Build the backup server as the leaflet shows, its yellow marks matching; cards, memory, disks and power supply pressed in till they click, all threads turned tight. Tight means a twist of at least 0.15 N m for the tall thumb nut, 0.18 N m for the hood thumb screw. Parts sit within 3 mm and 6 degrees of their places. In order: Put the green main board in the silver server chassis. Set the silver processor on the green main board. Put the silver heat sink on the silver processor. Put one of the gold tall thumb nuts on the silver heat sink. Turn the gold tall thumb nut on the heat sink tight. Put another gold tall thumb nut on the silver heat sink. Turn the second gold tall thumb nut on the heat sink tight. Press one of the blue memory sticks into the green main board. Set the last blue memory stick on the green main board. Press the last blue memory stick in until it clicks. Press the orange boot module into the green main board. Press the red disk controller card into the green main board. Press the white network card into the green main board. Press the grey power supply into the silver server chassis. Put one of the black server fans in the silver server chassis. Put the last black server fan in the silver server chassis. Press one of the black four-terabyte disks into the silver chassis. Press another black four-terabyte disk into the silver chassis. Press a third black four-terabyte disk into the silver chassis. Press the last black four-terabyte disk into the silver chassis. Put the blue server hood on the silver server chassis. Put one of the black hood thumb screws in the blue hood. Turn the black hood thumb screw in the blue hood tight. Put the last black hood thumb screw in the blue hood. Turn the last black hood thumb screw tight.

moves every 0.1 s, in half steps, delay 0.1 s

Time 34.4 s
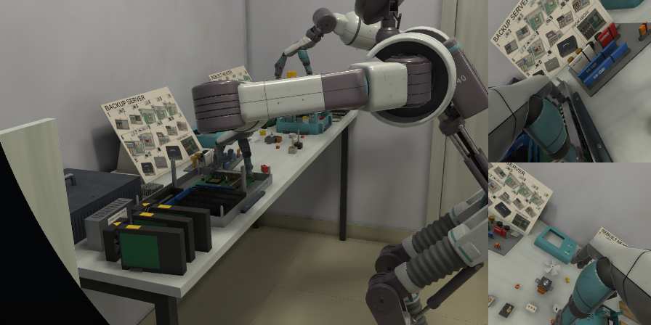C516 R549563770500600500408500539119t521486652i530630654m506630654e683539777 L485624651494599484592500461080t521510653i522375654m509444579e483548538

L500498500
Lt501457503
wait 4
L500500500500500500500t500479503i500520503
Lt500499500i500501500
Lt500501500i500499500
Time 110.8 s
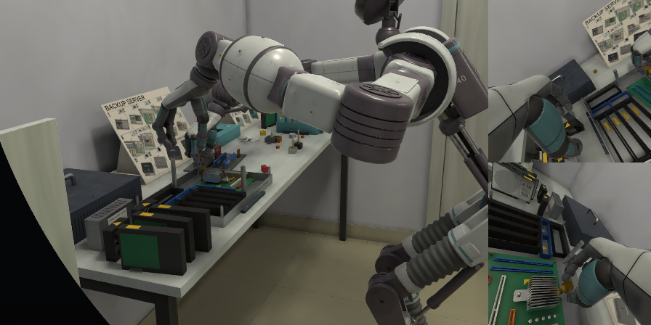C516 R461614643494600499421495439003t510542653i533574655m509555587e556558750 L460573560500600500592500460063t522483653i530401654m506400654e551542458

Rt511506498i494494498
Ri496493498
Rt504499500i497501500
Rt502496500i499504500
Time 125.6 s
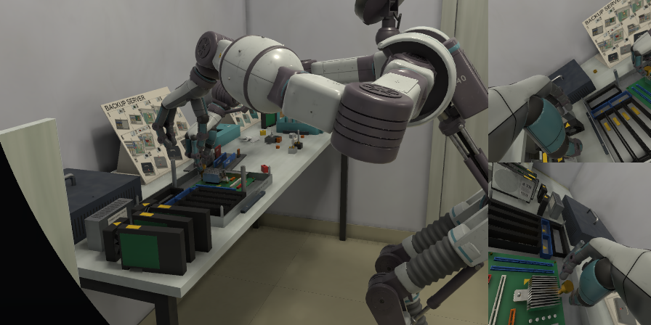C516 R461614643494600499421495440003t503542653i541574655m509555587e556558750 L460573560500600500592500460063t522483653i530401654m506400654e551542458

Rt508505500i495494498
Rt507503500
Rt508503500i496496498
Rt509502499i495496498
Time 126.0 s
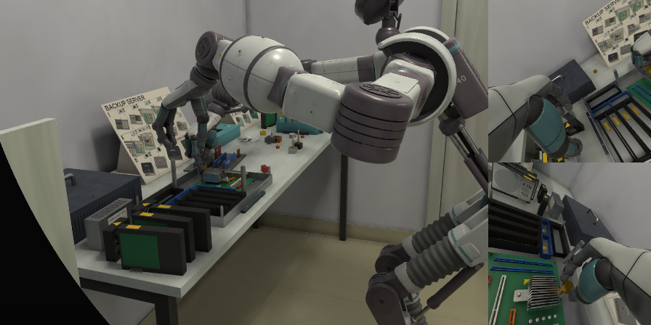C516 R461614643494600499421495440000t507545653i537571655m509555587e556558750 L460573560500600500592500460063t522483653i530401654m506400654e551542458

Rt510502499i494496498
Rt511503498i493496497
Rt511504498i493495497
Rt511506498i494494498
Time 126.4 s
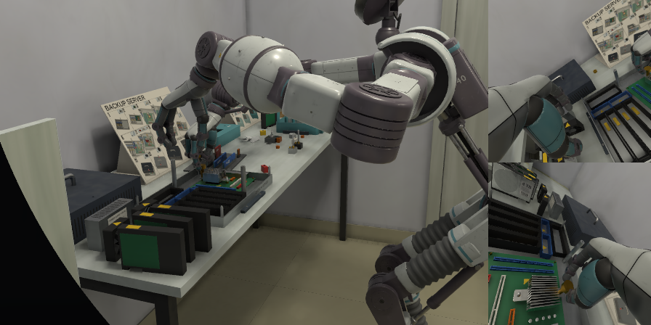C516 R461614643494600499421495440004t512541653i532575655m509555587e556558750 L460574560500600500592500460063t522483653i530401654m506400654e551542458

Rt510507498i496493498
Rt505499500i496501500
Rt503497500i499503500
Rt502495500i500505500
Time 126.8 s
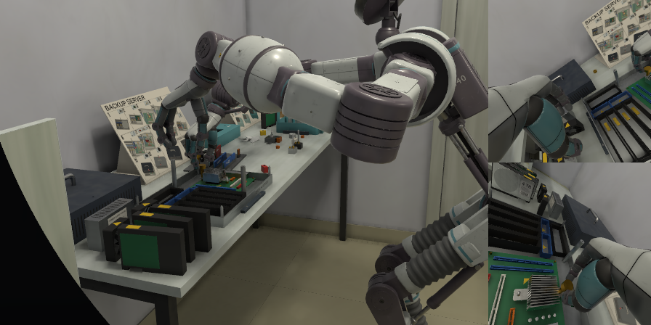C516 R461615643494600499421495440009t519537653i524578655m509555587e557558750 L460573560500600500592500460063t522483653i530401654m506400654e551542458

Rt498497500i503503500
Rt491501500i509500500
Rt485506500i514495500
Rt485509500i514492500
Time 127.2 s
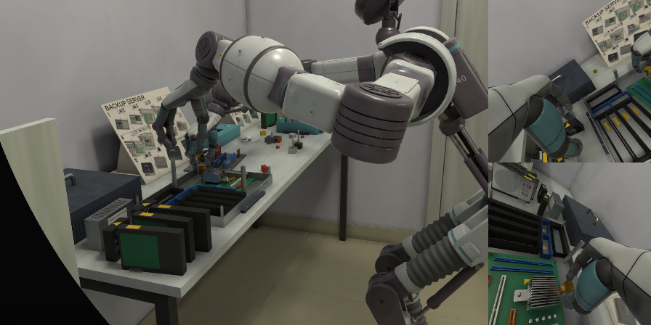C516 R461614643494600499421495439015t517534653i527581655m509555587e556558750 L460573560500600500592500460063t522483653i530401654m506400654e551542458

Rt491509499i508491499
Rt500509500i501491499
Rt506509499i495491498
Rt508508499i495492498
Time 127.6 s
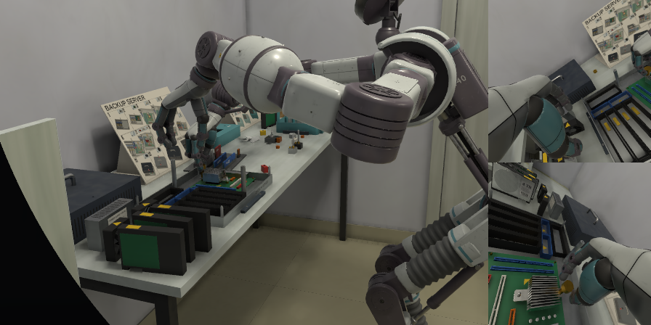C516 R461614643494600499421495440000t504544653i540572655m509555587e556558750 L460573560500600500592500460063t522483653i530401654m506400654e551542458

Rt507504500i495495499
Rt508503500
Rt509503500i495496498
Rt510503499i494496497
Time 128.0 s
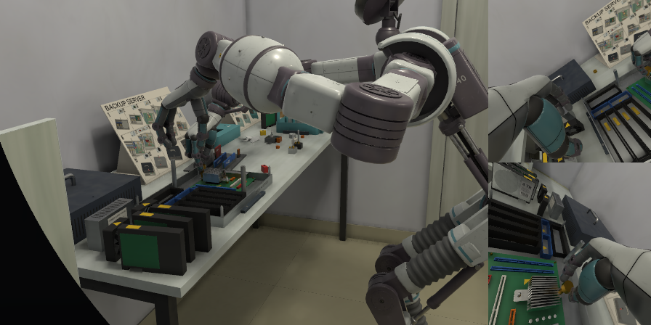C516 R461614643494600499421495439000t507545653i537571655m509555587e556558750 L460573560500600500592500460063t522483653i530401654m506400654e551542458

Rt511503498i493496497
Rt511504498i493496497
Rt511505498i493494498
Rt511506498i495494498
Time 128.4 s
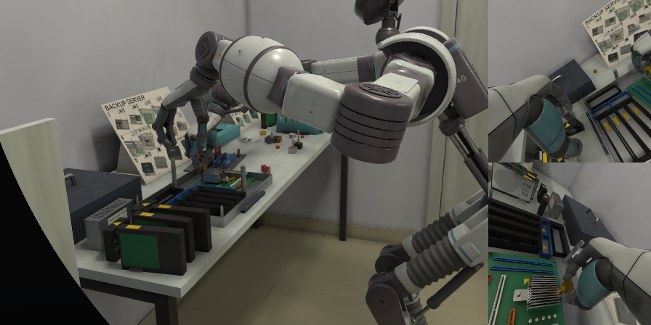C516 R461614643495600499421495440005t513540653i530576655m509555587e556558750 L460574560500600500592500460063t522483653i530401654m506400654e551542458

Ri497493498
Rt504498500i498502500
Rt503495500i500505500
Rt501496500
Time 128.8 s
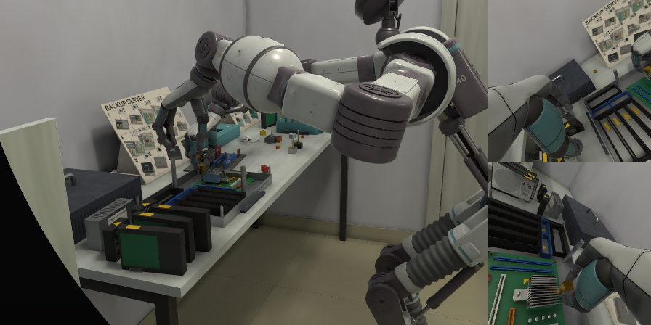C516 R461615643494600499421495439009t519537653i524577655m509555587e556558750 L460574560500600500592500460063t522483653i530401654m506400654e551542458

Rt494499500i507502500
Rt487504500i513497500
Rt484508500i515493500
Rt489509500i511491500
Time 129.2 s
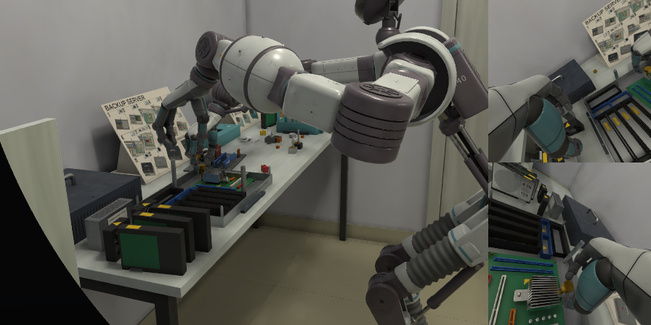C516 R461614643494600499421495440013t514534653i531581655m509555587e556558750 L460573560500600500592500460063t522483653i530401654m506400654e551542458

Rt496509500i503492499
Rt504509499i497491498
Rt507509499i494491498
Rt508505500i496494499
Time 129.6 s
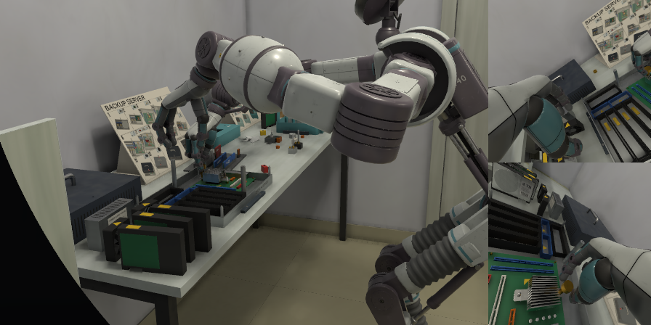C516 R461614643494600499421495440000t505545653i540571654m509555587e556558750 L460573560500600500592500460063t522483653i530401654m506400654e551542458

Rt507503500i496495499
Rt508502500i496496498
Rt509502499i494497498
Rt510502499i493497498
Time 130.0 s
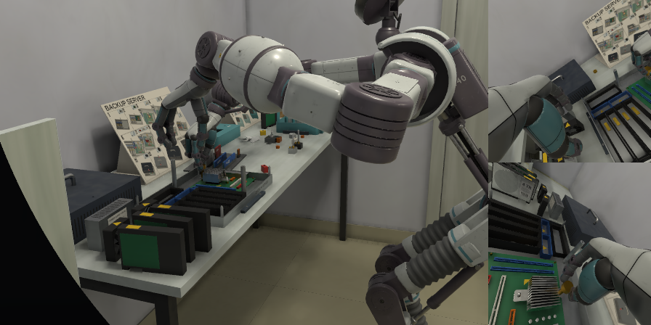C516 R461614643494600499421495439000t507545653i537571655m509555587e556558750 L460573560500600500592500460063t522483653i530401654m506400654e551542458

Rt512502499i493497498
Rt513504499i493496498
Rt513505499i494495498
Rt513506499
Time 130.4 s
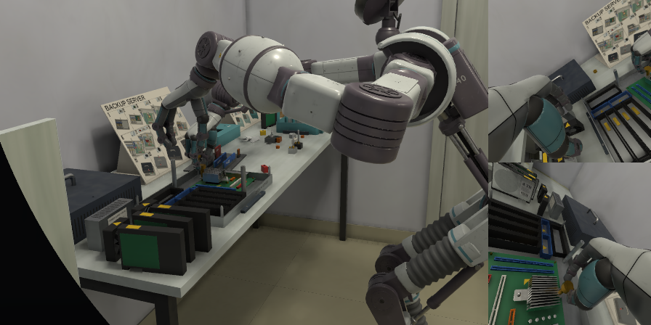C516 R461614643494600499421495439005t511541653i529576655m509555587e556558750 L460574560500600500592500460063t522483653i530401654m506400654e551542458

Rt509505499
Rt507499500i499499499
Rt506494501i499505500
Rt506493501i500506500
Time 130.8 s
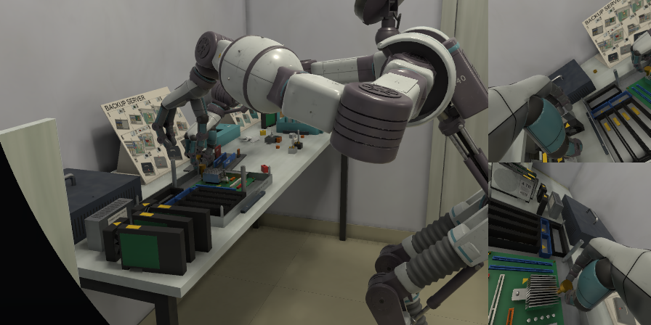C516 R461614643494600499421495439006t515540652i524577655m509555587e556558750 L460574560500600500592500460063t522483653i530401654m506400654e551542458

Ri500504500
hold
hold
hold
Rm500500501
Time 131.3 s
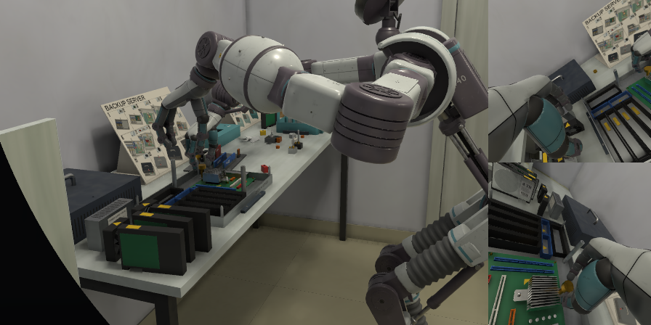C516 R461614643494600499421495440015t521533653i524582655m509555587e556558750 L460573560500600500592500460063t522483653i530401654m506400654e551542458

Rt501500500i499501500m500498505
hold
Rt501503500i500498500m500500505
R500500500498500499500t500506500i500495500
Rt500505500
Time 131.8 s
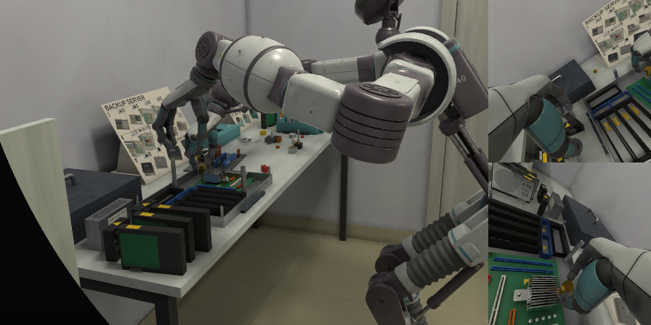C516 R461614643494600499421495440014t521534653i523583655m509554592e556558750 L460573560500600500592500460063t522483653i530401654m506400654e551542458

Rt501500500i500495500
R500498500500502500500t500501500i500499500
R500500500500512500500t501511497i501490497m500500498
R501500498500526500500t502521494i503482494m500499496
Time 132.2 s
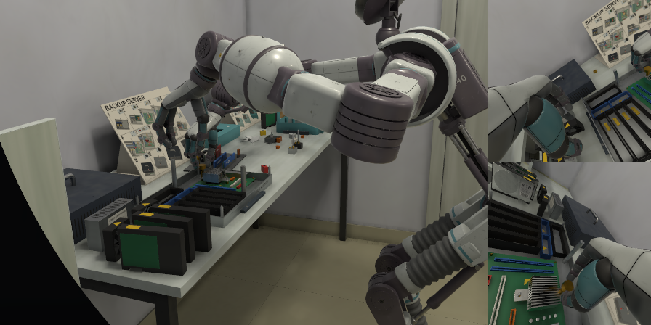C516 R461614643495600498420495440011t521536654i523579655m509555593e557558750 L460573560500600500592500460063t522483653i530401654m506400654e551542458

R501500498500532500500t503527491i504475491e496502495
R501498498500534500500m500500496
R500498500500534500500t505526491m500500496
R501498498500534500500t507526491m500500496
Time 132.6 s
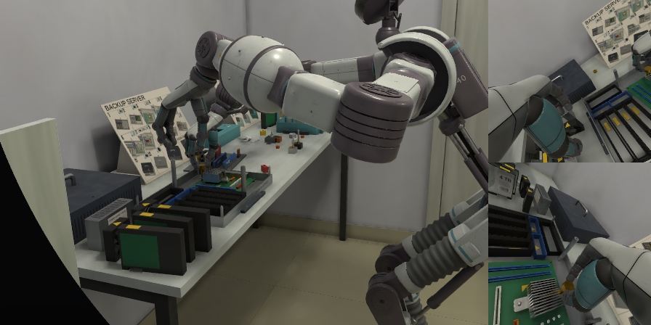C516 R461614643495600499410495457007t518538653i524576655m509554589e556559749 L460573560500600500592500460063t522483653i530401654m506400654e551542458

R501498498502534501500m500500496
R499498497502534501500e485502483
R499498497502534501500t510526492m500500496
R501498498500534500500
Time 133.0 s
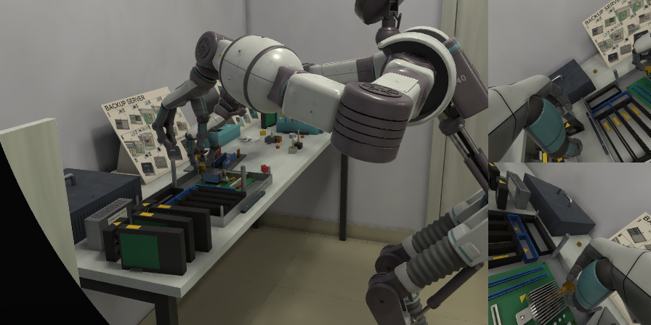C516 R461614643495600500402495480006t515539652i524576654m509554584e554561746 L460574560500600500592500460063t522483653i530401654m506400654e551542458

R501498498500536500500t512526492m500500496
R501498498503536499500e478502475
R501498498503534499500
R499498497503534499500t514526492i504478492m500501499
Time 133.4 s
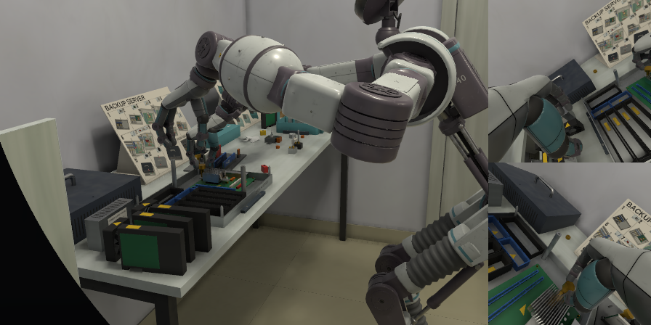C516 R461614643495600501400495505006t515539652i524576654m509554580e550562742 L460574560500600500592500460063t522483653i530401654m506400654e551542458

R501498498500536500500e477500469
R501498498502534501500
R501498498503522499500t515526491
hold
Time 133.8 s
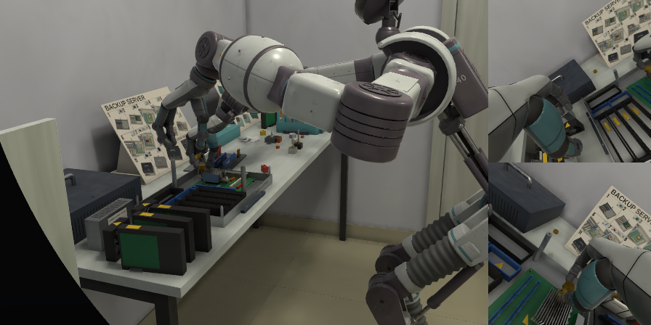C516 R461614643495600502404494528007t515539652i525576655m509555579e546563736 L460573560500600500592500460063t522483653i530401654m506400654e551541458

hold
Rt516526491
Rt513520494i502483494
Rt504507499i500494499
Rt500499500i499500500
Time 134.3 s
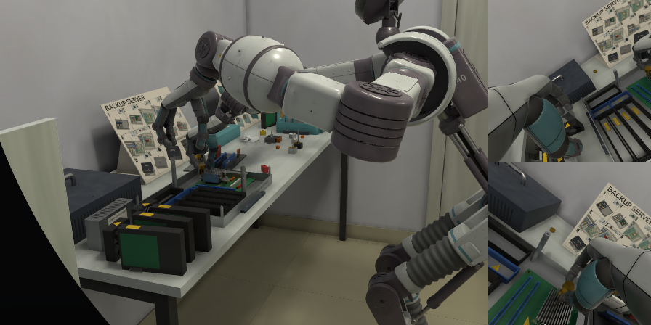C516 R461614643496600503405495531007t515539652i525576655m509555579e545563735 L460573560500600500592500460063t522483653i530401654m506400654e551541458

Ri500501500
Rt501499500
Ri500500499
Rt501497500i500502500
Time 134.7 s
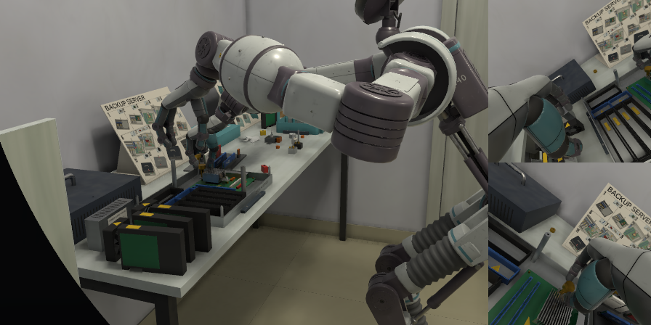C516 R461614643496600504405495532010t514537653i525578655m509555579e545563735 L460573560500600500592500460063t522483653i530401654m506400654e551541458

Rt502493500i498507500m500499504
Rt505493500i498508500m500499508
Rt505496501i498505500m500498509
Ri499501500m500500508
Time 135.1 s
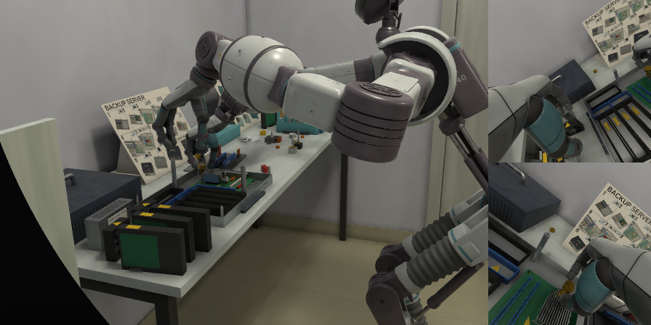C516 R462614643496600504405495532019t518530653i523585655m509554584e545563735 L460573560500600500592500460063t522483653i530401654m506400654e551541458

Rt502501500m500500506
R500498500
R500488500t501501500m499501503
R500478500
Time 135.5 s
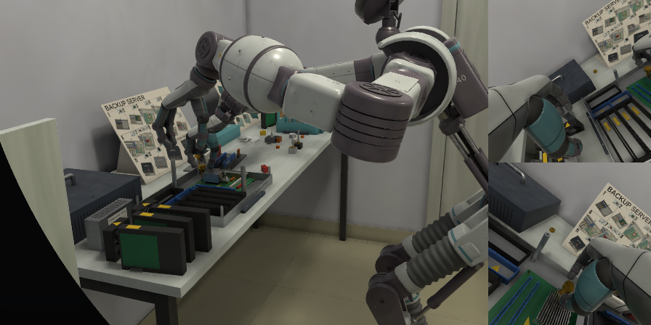C516 R462614643496600504405495532018t521531653i523585655m509554592e545563735 L460573560500600500592500460063t522483653i530401654m506400654e551541458

R500468500
R500464500
R500464500e496478502
R500472500e496480500
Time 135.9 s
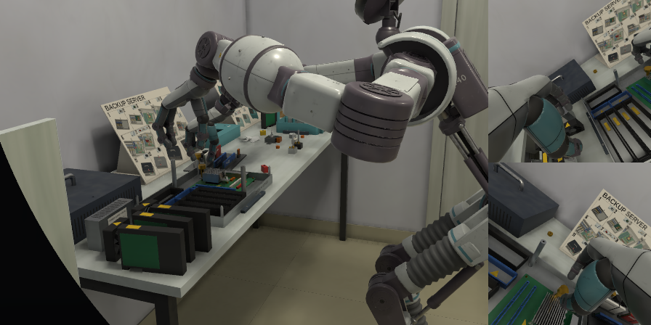C516 R461607643496600503405495532019t521531653i523585655m508555593e544560735 L460573560500600500592500460063t522483653i530401654m506400654e551541458

R500484500
hold
R500500500
hold
R499500502500498500500
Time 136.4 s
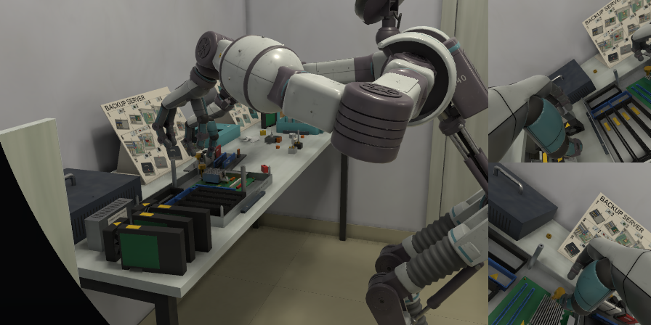C516 R462604643496600504405495532019t521531653i523585655m508555593e544558735 L460573560500600500592500460063t522483653i530401654m506400654e551542458

R497498517500492500500
R495498535500486500500
R493496557497476501500
R489498574497470501500e556492568
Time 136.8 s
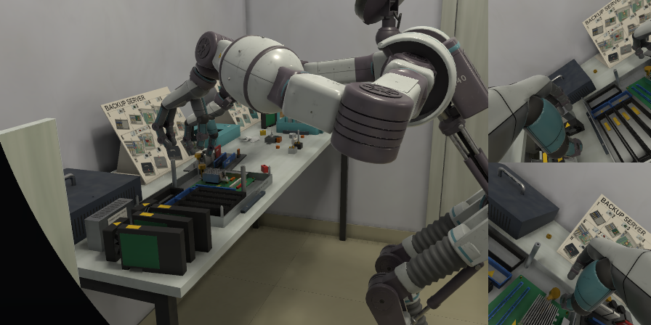C516 R461604647496600504403495525019t521531653i523585655m508555593e546557738 L460574560500600500592500460063t522483653i530401654m506400654e551542458

R486496586497464501500e566488575
R485494588498462499500
R487494589498462499500
R484494589497462501500
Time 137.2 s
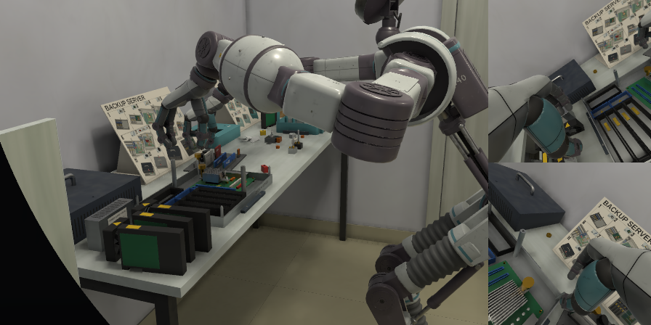C516 R458603664496600502400496500019t521531653i523585655m508555593e559556752 L460573560500600500592500460063t522483653i530401654m506400654e551541458

R483496591497460501500e563492554
R485498592497460501500e553490543
R484498589497462501500
R485502585496464500500
